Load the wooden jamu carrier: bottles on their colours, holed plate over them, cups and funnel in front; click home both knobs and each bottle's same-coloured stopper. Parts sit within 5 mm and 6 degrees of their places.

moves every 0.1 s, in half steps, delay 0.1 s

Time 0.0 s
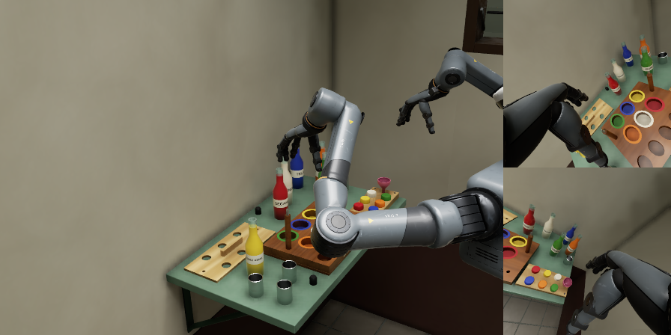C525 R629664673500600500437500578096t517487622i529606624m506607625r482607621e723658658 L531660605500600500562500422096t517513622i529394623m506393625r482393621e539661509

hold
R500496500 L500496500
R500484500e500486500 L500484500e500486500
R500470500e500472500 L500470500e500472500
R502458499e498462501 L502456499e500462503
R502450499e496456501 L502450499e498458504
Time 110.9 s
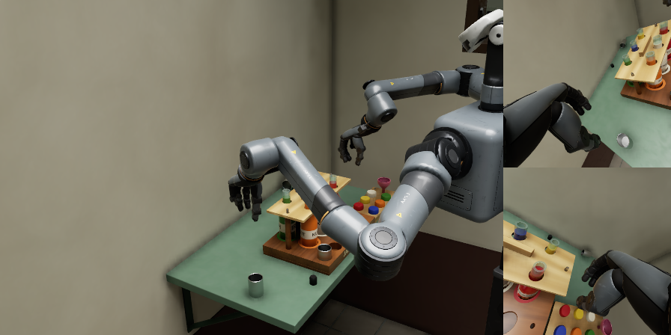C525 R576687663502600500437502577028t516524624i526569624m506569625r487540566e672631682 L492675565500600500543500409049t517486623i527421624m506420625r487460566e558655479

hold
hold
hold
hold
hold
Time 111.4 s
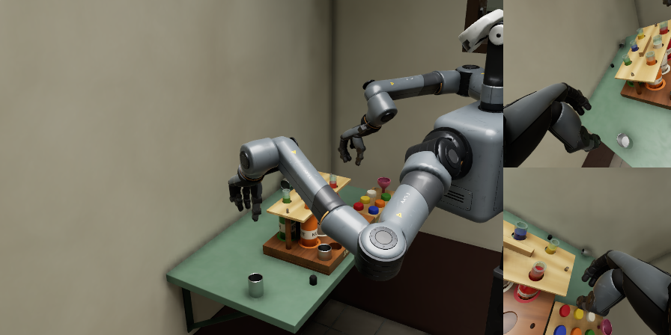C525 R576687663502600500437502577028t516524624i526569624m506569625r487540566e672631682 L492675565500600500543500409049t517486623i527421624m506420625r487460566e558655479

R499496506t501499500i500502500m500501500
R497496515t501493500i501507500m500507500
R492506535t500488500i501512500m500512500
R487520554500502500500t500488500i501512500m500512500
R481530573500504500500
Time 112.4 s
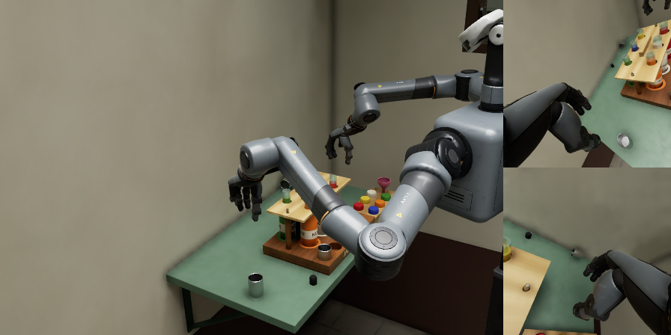C525 R569696689501600499440501580056t517511624i527583625m506583625r487540566e672635682 L492675565500600500543500409049t517486623i527421624m506420625r487460566e558655479

R474540597501506502500
R475544594500506503500
R475552588
R478556581501504502500
R480556572501504502500
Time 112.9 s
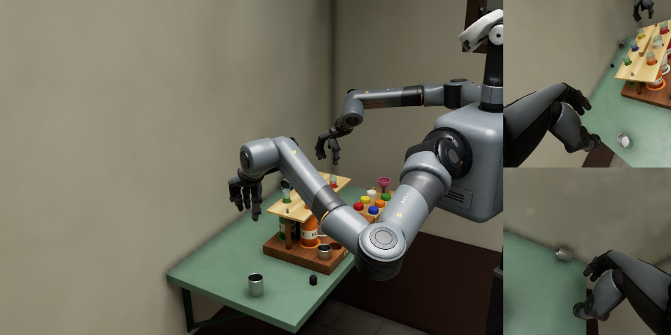C525 R562708714501600498444502583056t517511624i527583625m506583625r487540566e663642680 L492675565500600500543500410049t517486623i527421624m506420625r487460566e558655479

R483550556
R489540537501502502500
R493530521
R497518510
hold
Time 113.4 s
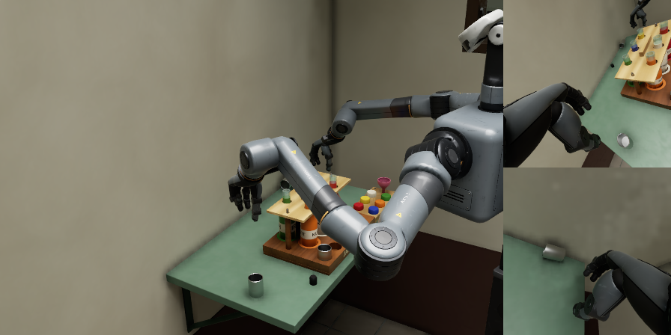C525 R559720728500600499446501584056t517511624i527583625m506583625r487540566e652649675 L492675565500600500543500410049t517486623i527421624m506420625r487460566e558655479

R498502501
hold
hold
hold
R503500500 B500500501
R507500499 L500500497 B501500503
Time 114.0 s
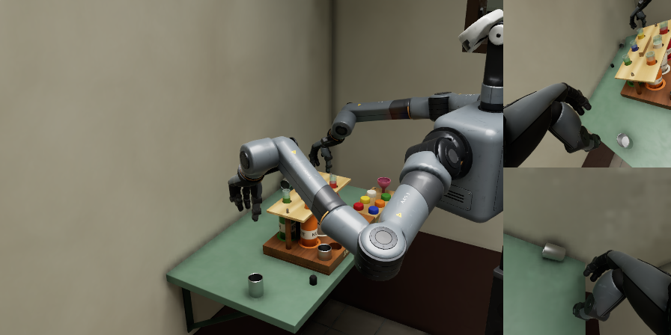C525 R558722728500600499446501584056t517511624i527583625m506583625r487540566e651649674 L492675565500600500543500409049t517486623i527421624m506420625r487460566e558655479

R510500500 L502500493 B502500506
R511500501500502500500 L501500489500498500500 B503500509
R516500501 L499500486500496500500 B504500512
R522500503500504500500 L498500484 B504500515
R531498504500504500500 L501500484500498500500 B505500517
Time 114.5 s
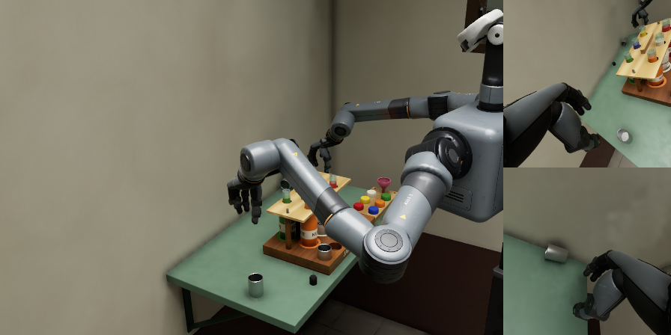C525 R556722727500600499444500583056t517511624i527583625m506583625r487540566e651649676 L491675560500600500546500411049t517486623i527421624m506420625r487460566e560656478

R538500504500504500500 L502500486500498500500 B506500519
R544500510500506500500 L502500489500498500500 B507500520
R549502515500508500500 L500500493500498500500 B507500521
R553500515500508500500 L499500496 B507500522
R556500514499508498500 L501500494 B507500523
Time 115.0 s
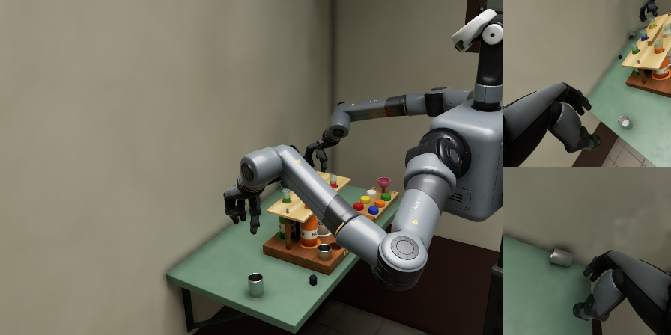C525 R553722725499600500443500582056t517511624i527583625m506583625r487540566e650648683 L490675548500600500554500416049t517486623i527421624m506420625r487460566e566657473

R559498515499508498500e551498513 L501500494500498500500 B507500524
R559498516500508500500 L501500495 B507500523
R559500519500508500500 L500500500 B507500522
R559500520500508500500 B507500521
R560502518498508501500 L500498504 B507500520
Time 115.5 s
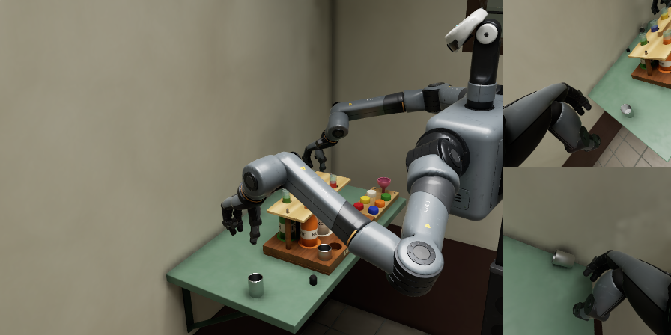C525 R552721724500600500442500581056t517511624i527583625m506583625r487540566e651646690 L489675536500600500561500421049t517486623i527421624m506420625r487460566e572657469

R554500517498508501500 L500500504500502500500 B506500519
R551500517499508498500 L499500507 B505500516
R547498515499508498500 L498500510500502500500 B504500514
R542500516500506500500 L498498510 B504500511
R535500515500506500500 L499498512500502500500 B503500509
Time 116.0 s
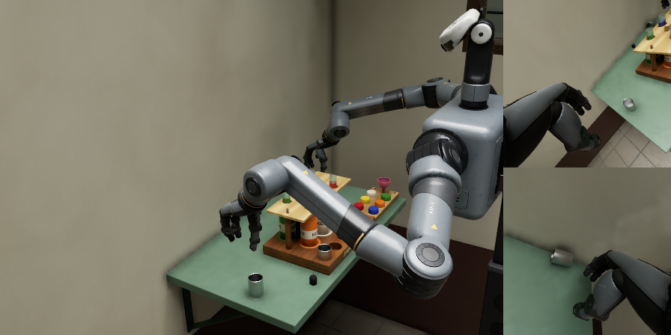C525 R553722725500600499443501582056t517511624i527583625m506583625r487540566e652643695 L489675529500600500565500424049t517486623i527421624m506420625r487460566e575657466

R527500512 L497500512 B502500506
R521500508500504500500 L496500515500502500500
R518500507 L497500514500504500500
R514500507500502500500 L498500512
R509500505 L499500509
